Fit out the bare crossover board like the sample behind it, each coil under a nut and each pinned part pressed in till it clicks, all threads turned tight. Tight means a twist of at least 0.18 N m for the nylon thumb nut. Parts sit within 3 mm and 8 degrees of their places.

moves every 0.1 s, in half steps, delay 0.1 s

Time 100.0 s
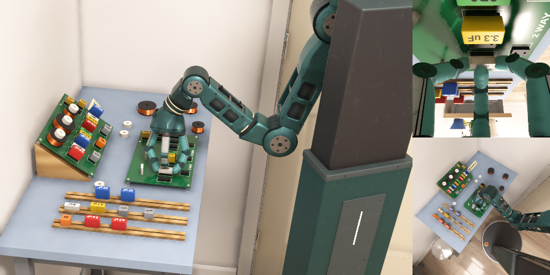C531 R491726582497591458583479448025t500475652i524514652m508495635e564704594

Rt500499499i501501499m499501499
Rt500499499i501501499m498501500
R500500500t500494500i504502500m487507508
R500498500t500492500i506503500m475514514
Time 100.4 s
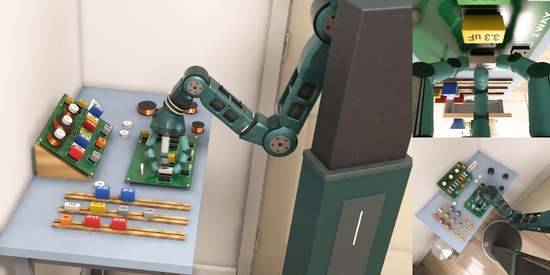C531 R491726582497591458583479448029t500472651i527516652m508496634e564704594

R500494500t500495501m472516515
R500480500t500499501i502501501m477513511
R498464498i498499501m490506507
R488450490t500504500i492496500
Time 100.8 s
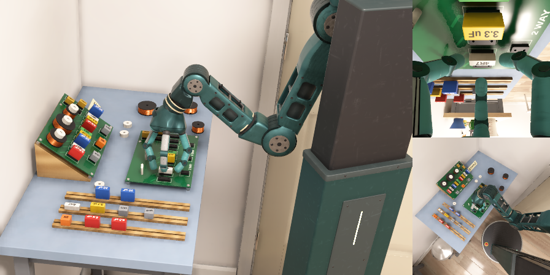C531 R491724582497591458583479448046t500466652i532518652m481511649e563704594

R475448474t500505500i490494500
R452468450502500502500t500505500i495497500m501499500
R430492430503500504500t500505500i496498500
R420504421503500504500t500501500i498499499m502499499
